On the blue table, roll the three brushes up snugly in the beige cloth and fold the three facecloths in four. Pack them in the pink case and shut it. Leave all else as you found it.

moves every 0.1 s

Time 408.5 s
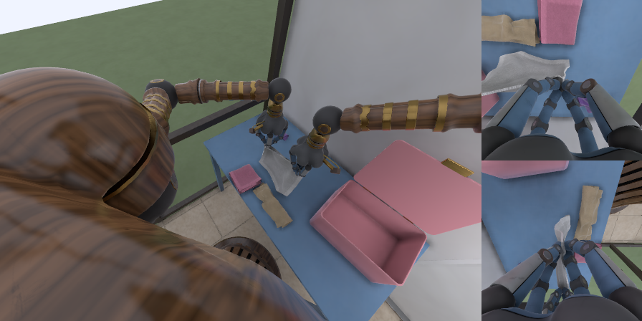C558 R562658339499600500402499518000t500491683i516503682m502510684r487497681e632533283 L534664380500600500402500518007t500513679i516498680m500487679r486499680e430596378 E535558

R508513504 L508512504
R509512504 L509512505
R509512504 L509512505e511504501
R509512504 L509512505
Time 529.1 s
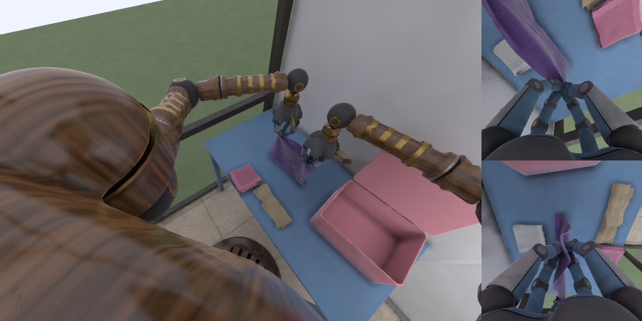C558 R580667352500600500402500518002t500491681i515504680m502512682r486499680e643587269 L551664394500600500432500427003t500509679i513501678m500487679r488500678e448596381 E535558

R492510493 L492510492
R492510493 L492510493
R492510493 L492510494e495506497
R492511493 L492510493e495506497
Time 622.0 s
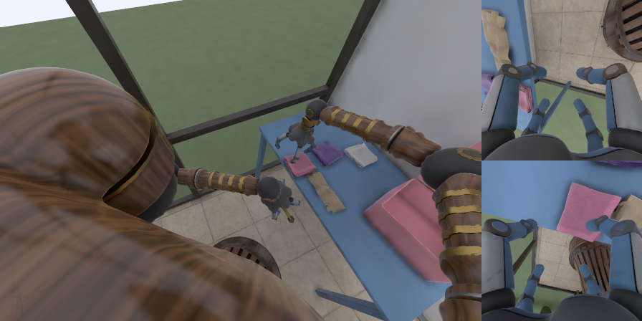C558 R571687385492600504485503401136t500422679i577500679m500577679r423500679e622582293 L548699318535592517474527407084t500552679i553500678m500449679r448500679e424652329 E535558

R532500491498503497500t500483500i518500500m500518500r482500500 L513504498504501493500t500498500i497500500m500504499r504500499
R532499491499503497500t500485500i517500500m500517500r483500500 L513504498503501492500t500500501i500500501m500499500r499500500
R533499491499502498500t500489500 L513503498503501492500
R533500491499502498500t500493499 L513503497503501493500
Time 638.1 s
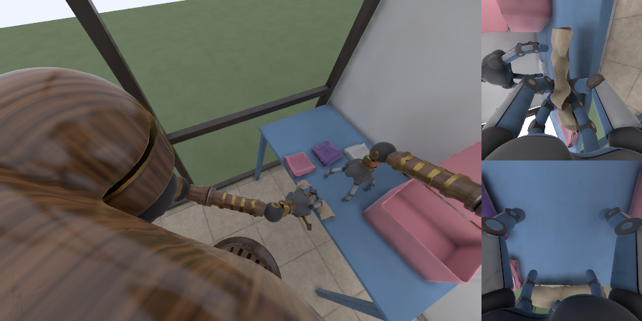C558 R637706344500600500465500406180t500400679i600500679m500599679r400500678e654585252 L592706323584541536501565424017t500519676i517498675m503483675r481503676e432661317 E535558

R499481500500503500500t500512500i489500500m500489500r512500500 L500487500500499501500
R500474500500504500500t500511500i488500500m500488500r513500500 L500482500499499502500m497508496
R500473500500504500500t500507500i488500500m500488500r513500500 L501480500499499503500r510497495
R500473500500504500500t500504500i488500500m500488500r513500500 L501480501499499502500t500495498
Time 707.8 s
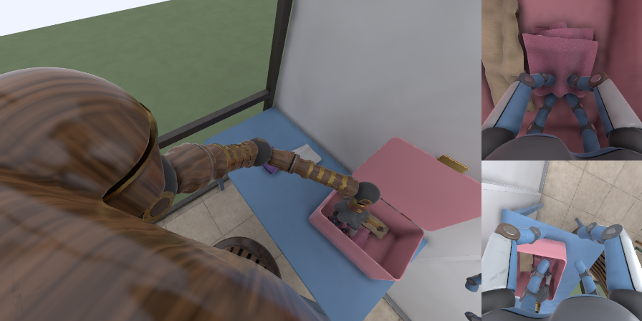C558 R669651223500600500401500483090t500445679i554500679m500554679r446500679e636538133 L621712294514598484493485401035t500528681i529499681m500473680r475500680e514630342 E535558

Lt500492496i489501495m500507496r508500496
L498501501t500482491i476501487m500519489r519500489
Lt500474488i468500481m500527483r526500483
Lt500475487i469500481m501526484r526501484
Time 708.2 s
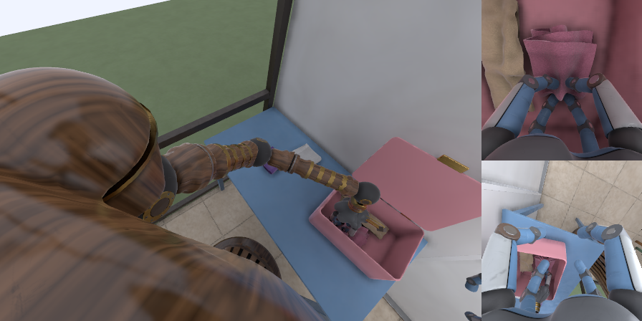C558 R669651223500600500401500483090t500445679i554500679m500554679r446500679e636538133 L621712294514598484492485401020t500522678i520500677m499483675r485499675e514630342 E535558

Lr522501485
Lt500479488i473500483m501522486r521501486
Li474500484m501521487r520501487
Lt500480489m501520488
L498499501i475500485r519501488
Lt500481489
Lr518501488
Lt500481490i476500486m501519489
Lr518501489
hold
Lt500482490i477500486m501518489r517501489
Li478500487m501517490r516502490
Lt500483490
Lt500483491i479500488m501516491r515502491
hold
L498499501t500484491
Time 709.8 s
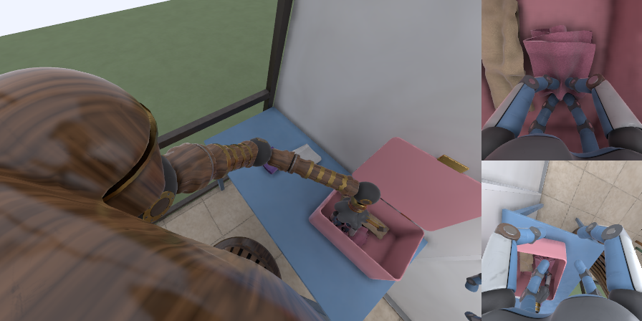C558 R669651223500600500401500483090t500445679i554500679m500554679r446500679e636538133 L621712294514598484492485401021t500523679i520500677m498482675r485499675e514630342 E535558

L498497501
L499494501500500500500i480500488e503496501
L499492500m502515491r514501491e503496501
L499492499499500499500i480500489e502498500
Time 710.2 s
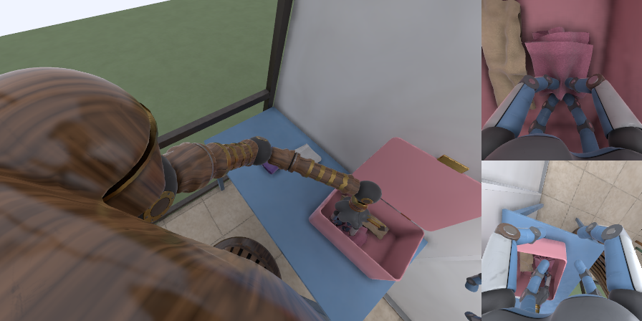C558 R669651223500600500401500483090t500445679i554500679m500554679r446500679e636538133 L621710294514598483492484402020t500522678i520500677m499482675r485498675e514629343 E535558

L500491498
L501490498499499499500
L502489497498499498500i480500488
L502488496497500497500
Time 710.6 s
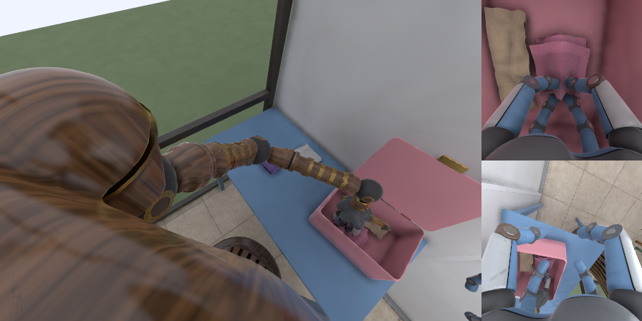C558 R669651223500600500401500483090t500445679i554500679m500554679r446500679e636538133 L622707293517597481493482402020t500522678i520500677m499482675r485498675e513629344 E535558

L502487496497500497500
L502488496497500498500
L502489495497500498500
L502489495497500497500
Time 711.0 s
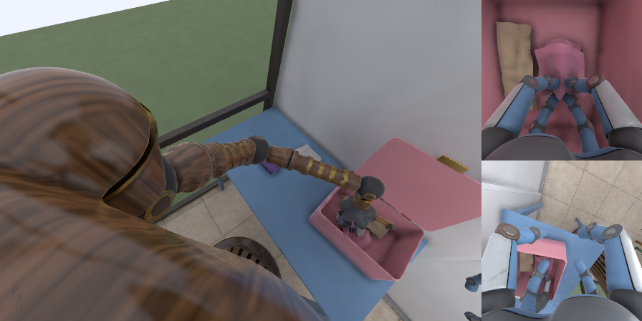C558 R669651223500600500401500483090t500445679i554500679m500554679r446500679e636538133 L624703291520595477492478403020t500522678i520500677m499483675r485499675e512629344 E535558

L502488495497500497500
L502488496498500498500
L501492498499500499500e503497501
L499497499499500499500m501515492r514501492
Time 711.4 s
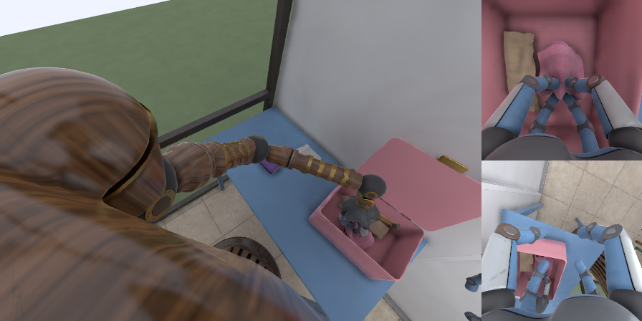C558 R669651223500600500401500483090t500445679i554500679m500554679r446500679e636538133 L625699289522594475491476403020t500522678i520500677m499483675r485499675e511629345 E535558

hold
L499498500
hold
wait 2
L499489499
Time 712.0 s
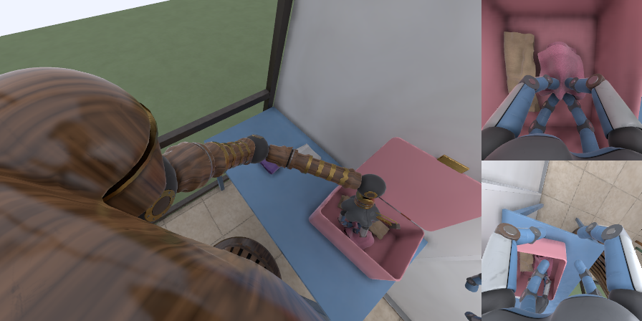C558 R669651223500600500401500483090t500445679i554500679m500554679r446500679e636538133 L625699289523594474491475403020t500522678i520500677m499483675r485499675e511629345 E535558

L499480499499500499500
L500477499
L500478499499501499500
L500477498e504492504
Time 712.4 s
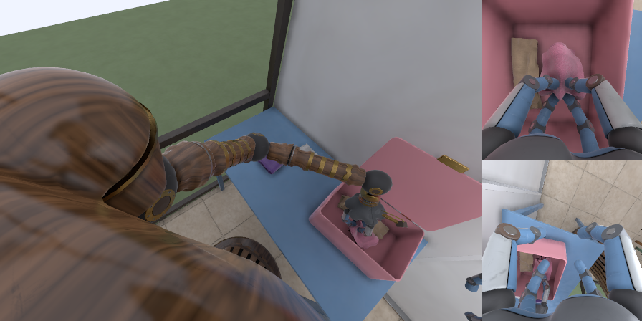C558 R669651223500600500401500483090t500445679i554500679m500554679r446500679e636538133 L625691289524593473491475404020t500522678i520500677m499483675r485499675e512627346 E535558

L500477499498500499500e504491505
L500477499
L500477499499500499500
L499478499499500499500
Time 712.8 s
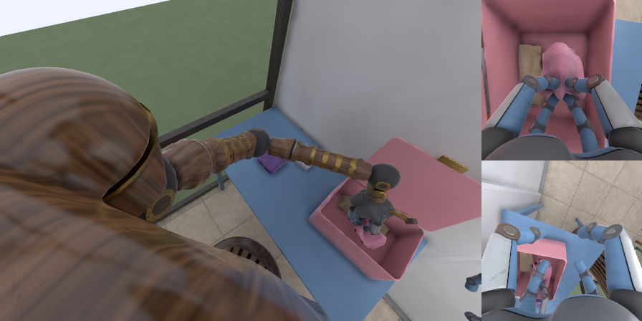C558 R669651223500600500401500483090t500445679i554500679m500554679r446500679e636538133 L626682288525593472491473404020t500522678i520500677m499483675r485499675e512624349 E535558

L499478499499500499500
L500477498498500499500
L500477498e505492503
L500477499499500499500e505491504
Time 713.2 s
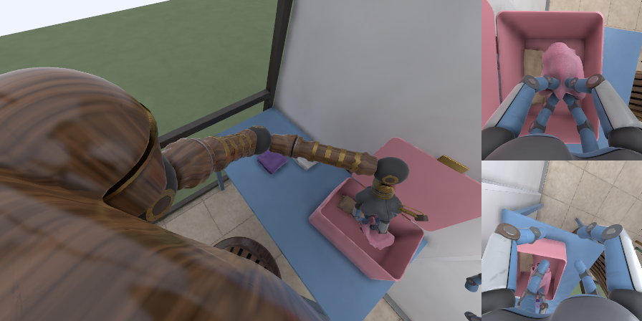C558 R669651223500600500401500483090t500445679i554500679m500554679r446500679e636538133 L627672288526592470490472405020t500522678i520500677m499483675r485499675e513621351 E535558

L500479499e504493503
L499487499499500499500
hold
hold
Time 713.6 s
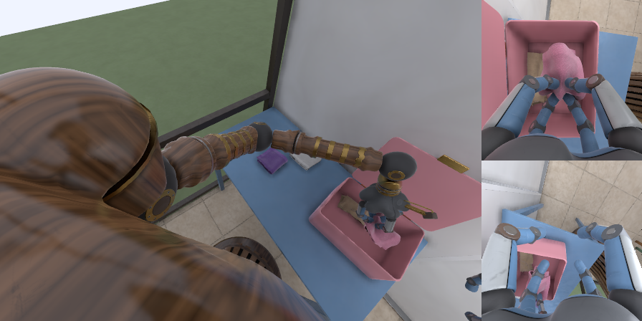C558 R669651223500600500401500483090t500445679i554500679m500554679r446500679e636538133 L627666288527591469490471405020t500522678i520500677m499483675r485499675e514619352 E535558

hold
hold
hold
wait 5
L495484501499500499500
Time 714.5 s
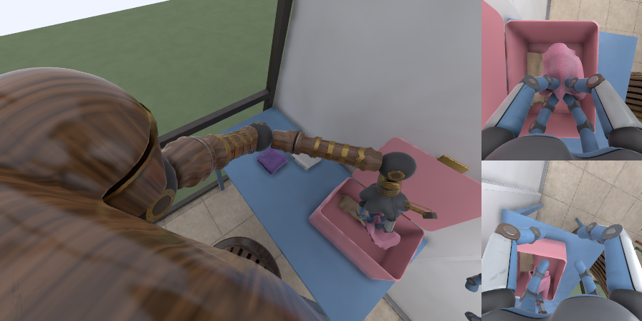C558 R669651223500600500401500483090t500445679i554500679m500554679r446500679e636538133 L627666288527591469490471405020t500522678i520500677m499483675r485499675e514619352 E535558

L490470502498500498500
L489465503e496491509
L488468503499501498500e498490509
L488479504500505497500
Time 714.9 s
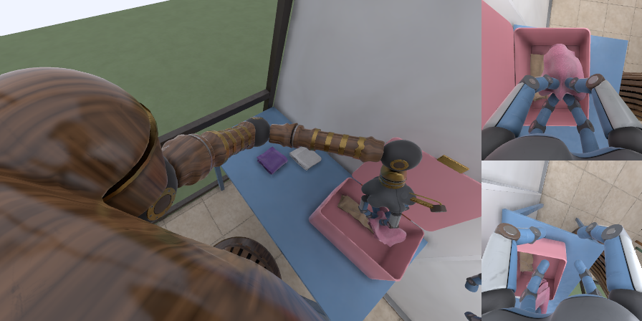C558 R669651223500600500401500483090t500445679i554500679m500554679r446500679e636538133 L623653289529590468489470405019t500522678i520500677m499483675r485499675e512616356 E535558

L486491505502510496500
L485496507504512495500
L485497506505512494500
L485498506505512494500t500485492
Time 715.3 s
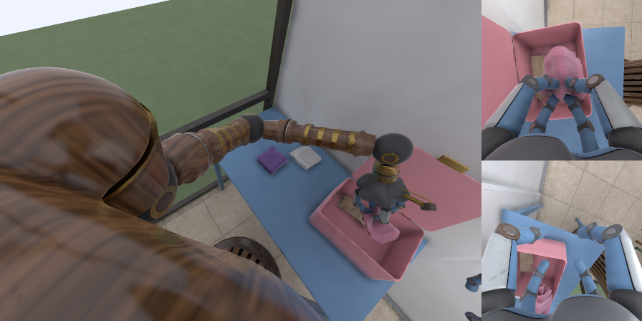C558 R669651223500600500401500483090t500445679i554500679m500554679r446500679e636538133 L617651291531590468472476407019t500522678i519500677m498483675r485499675e506616360 E535558

L485498506504513494500
L485499507504513494500i481500489
L485499507505513494500m503514493r514500492e486498508
L485498506505513494500m503513493e486497509
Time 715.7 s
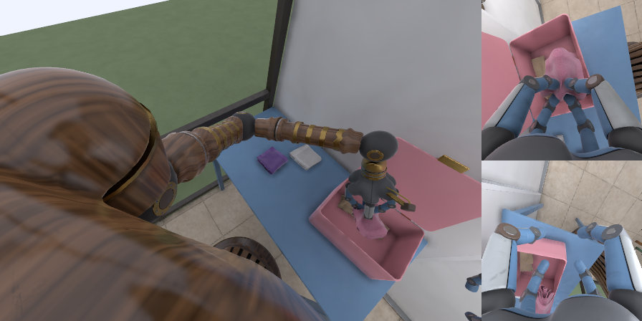C558 R669651223500600500401500483090t500445679i554500679m500554679r446500679e636538133 L612651295533589468452487413018t500521678i519499677m497483675r484500675e499616363 E535558

L484498507504512495500r514500493
L484498507504512495500t500487493i482501490r513500493
L485498506505513494500m504512493
L485499507505513494500i483501490
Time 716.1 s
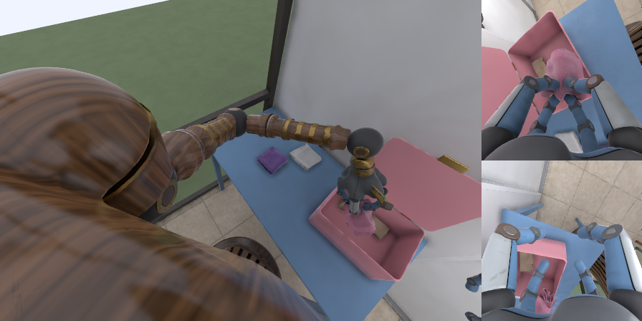C558 R669651223500600500401500483090t500445679i554500679m500554679r446500679e636538133 L606651297535588468436498423018t500521678i519499677m496483675r484500675e492616367 E535558

L485498507505513494500m504512494r513500493
L485498507505513494500i484502491
L485498507504512495500m504511494r513500493e484497507
L485498507504512495500t500488494e484496507
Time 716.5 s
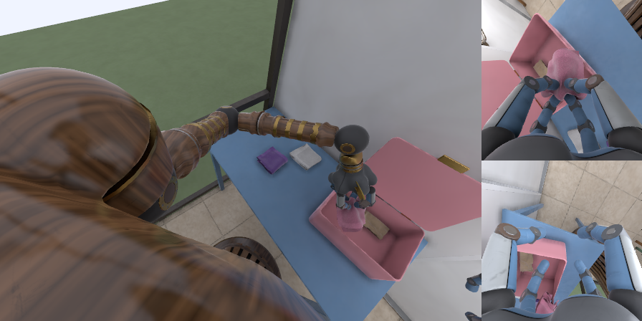C558 R669651223500600500401500483090t500445679i554500679m500554679r446500679e636538133 L600651301537587468423509437018t500521678i519498677m495483675r483500675e484615370 E535558

L485499506505513494500r512500494e483498505
L486500506505513494500i485502492e483500504
L487500505505512494500t500489494m505510495e484500504
L488501504505512494500i486502492e484502503
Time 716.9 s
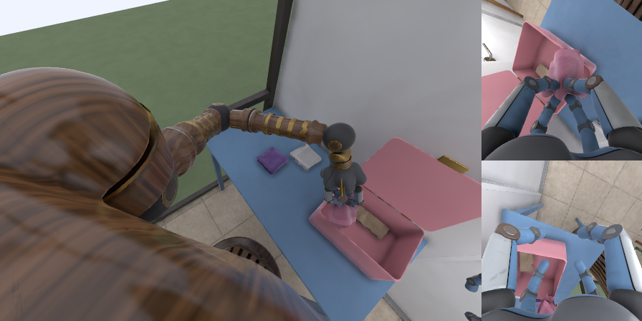C558 R669651223500600500401500483090t500445679i554500679m500554679r446500679e636538133 L594652304539586468414521453017t500520678i518498677m494483675r483501676e476615372 E535558

L489501504505512493500i487502493m506509496r511499495e484501502
L489502504505512493500t500490495e484500502
L489502504505512493500i488502494m506508496e484500502
L490502504505512493500t500491495r510499495
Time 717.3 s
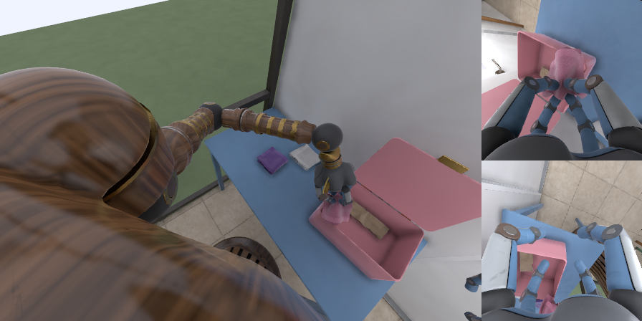C558 R669652223500600500401500483090t500445679i554500679m500554679r446500679e636538133 L591653305542585467410532469017t500520679i518498678m494484676r482501676e469615373 E535558

L490502505506512493500i489502494m506507496
L489502504506512493500t500492496m506506497r509500496
L489502504505512493500i490503495
L490502503505512493500m506505497
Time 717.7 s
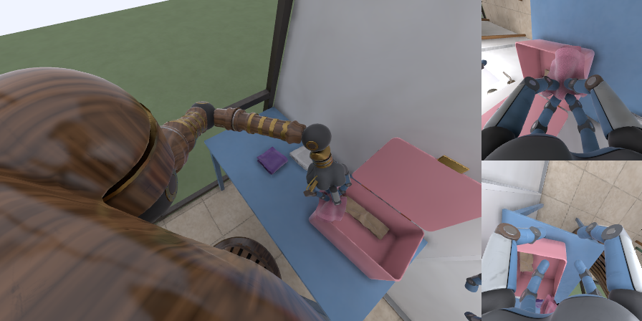C558 R669652223500600500401500483090t500445679i554500679m500554679r446500679e636538133 L587655307545583466411544489017t500520679i518497678m494484676r482500677e461615374 E535558

L489502504505511493500i491503495m506505498r508500496
L489502505505511493500t500493496
L489502504505512493500m506504498e484497502
L490502504505512493500t500493497i492502496r508500497e485496502
